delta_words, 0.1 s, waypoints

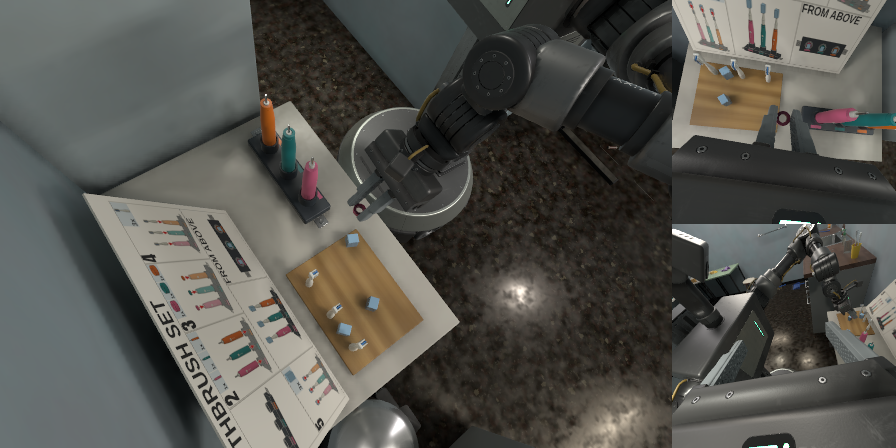R 76 212 689, 69 35 -64, -69 5 -72, 110. L 107 545 230, -49 82 -29, -51 0 86, 19. Base. Camera 1500, 11 93 34, 99 -12 0

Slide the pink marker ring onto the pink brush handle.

R up 1 L left 30 up 40 away 72 ccw 1 close 19 B499500500
